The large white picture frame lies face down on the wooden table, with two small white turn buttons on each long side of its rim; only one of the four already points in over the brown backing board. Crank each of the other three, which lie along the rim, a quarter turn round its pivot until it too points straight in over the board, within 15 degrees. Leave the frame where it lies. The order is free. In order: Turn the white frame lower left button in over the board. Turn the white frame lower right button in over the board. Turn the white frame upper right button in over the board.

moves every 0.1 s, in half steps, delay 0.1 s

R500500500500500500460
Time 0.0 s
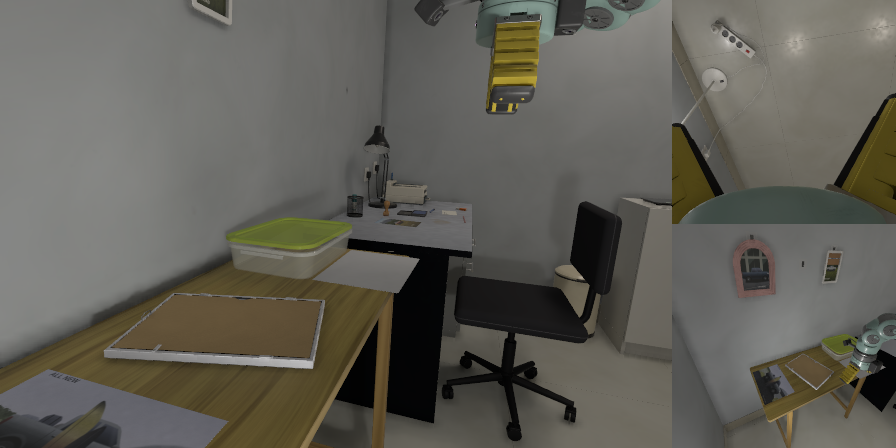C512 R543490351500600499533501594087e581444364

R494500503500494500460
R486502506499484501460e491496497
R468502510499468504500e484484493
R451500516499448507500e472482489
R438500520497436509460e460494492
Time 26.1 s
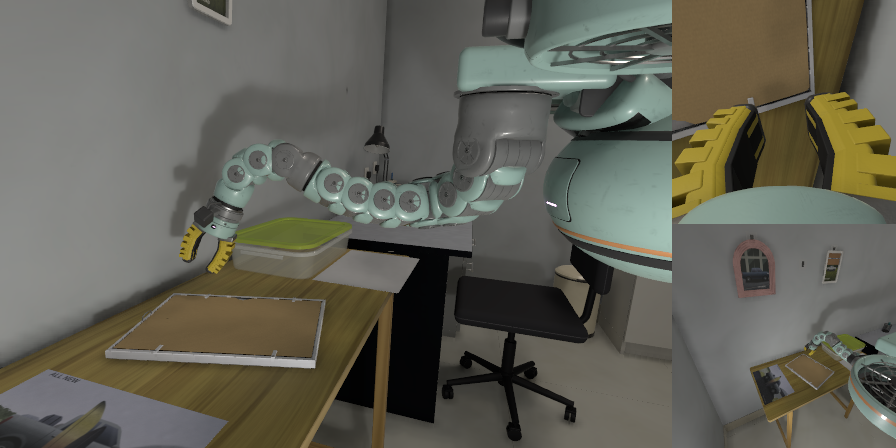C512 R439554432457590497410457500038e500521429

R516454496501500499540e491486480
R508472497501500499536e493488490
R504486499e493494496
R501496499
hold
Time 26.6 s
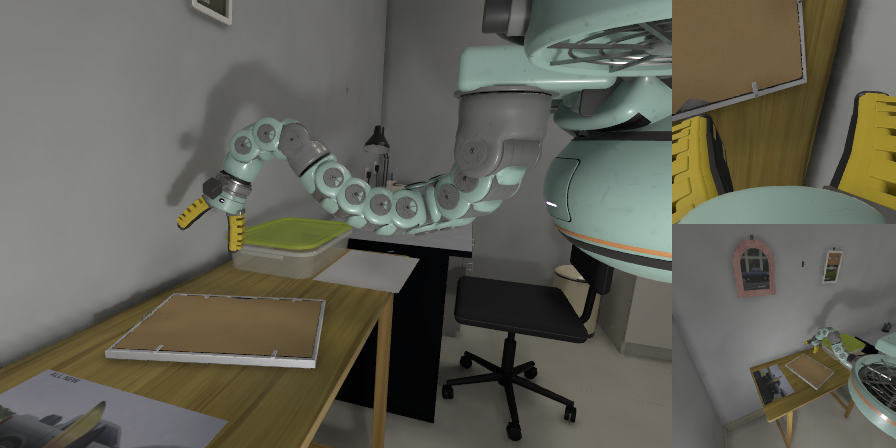C512 R442545431457590496410457500080e498519426

hold
hold
hold
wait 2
R500498503
hold
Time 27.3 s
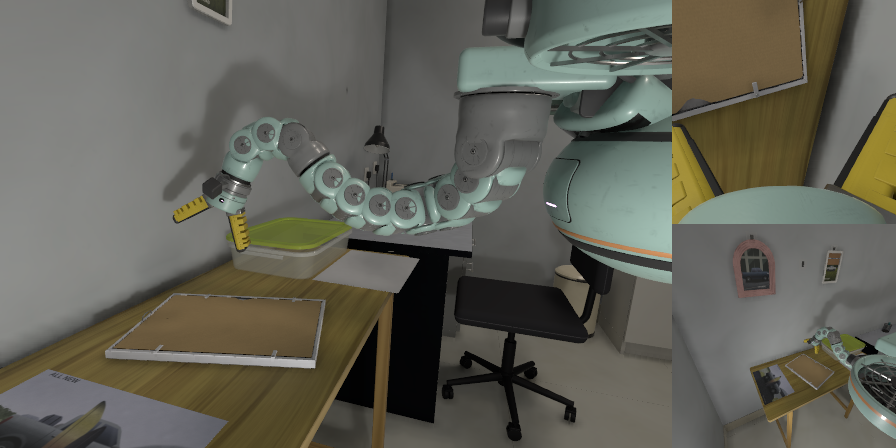C512 R442545431458590497409457500087e498519426

R500500500
hold
hold
hold
hold
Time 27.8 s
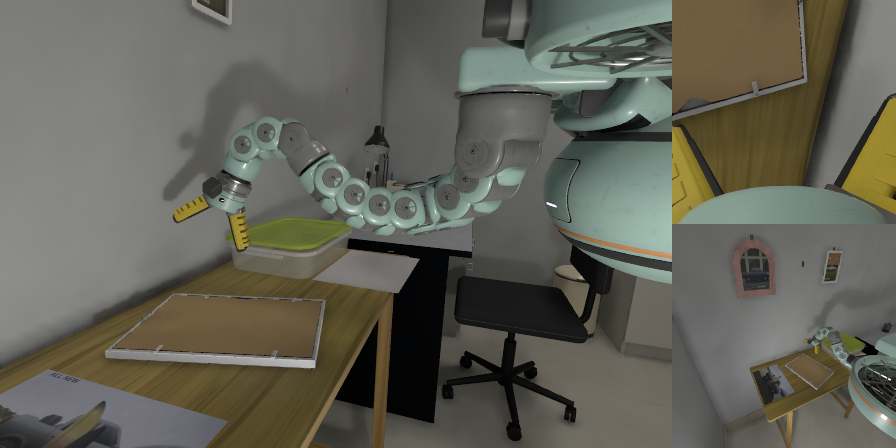C512 R442545432458590497409457500087e498519426

hold
hold
hold
hold
hold
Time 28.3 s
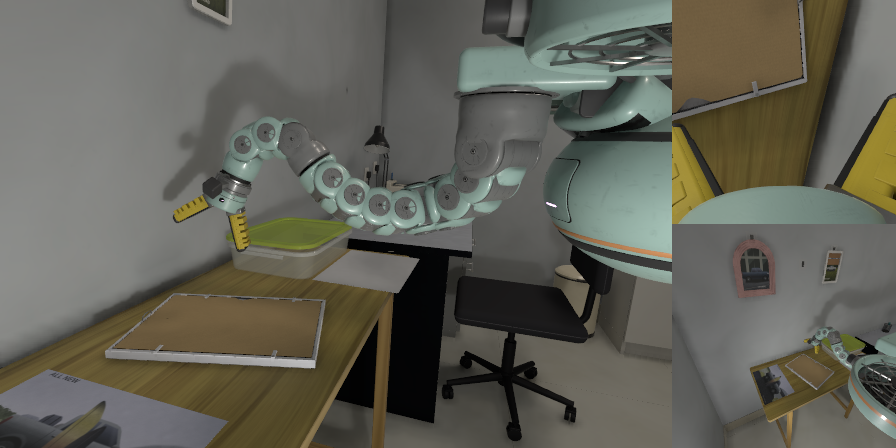C512 R442545432458590497409457500087e498519426

done
